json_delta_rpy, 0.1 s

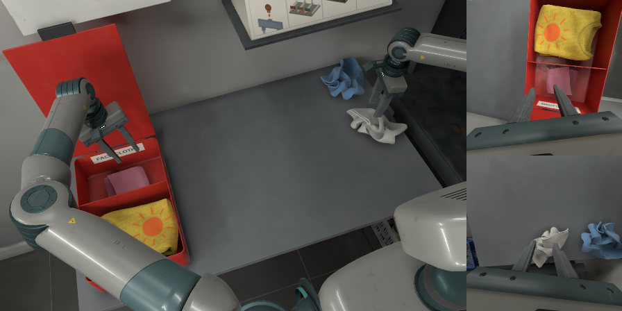R 658 -355 146, 3 3 -100, 98 -21 2, 45. L 708 431 205, -4 -17 -98, -25 96 -16, 49. Base. Camera 2 270 1126, 54 -12 -83, -30 -95 -6

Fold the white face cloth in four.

{"right": {"position": {"x": 5.8, "y": 0.0, "z": -1.5}, "rotation": {"roll": 0.4, "pitch": -0.3, "yaw": -2.5}, "grip": 0.36}, "left": {"position": {"x": -5.7, "y": -11.3, "z": 2.9}, "rotation": {"roll": -2.3, "pitch": 0.8, "yaw": 3.1}, "grip": 0.36}}
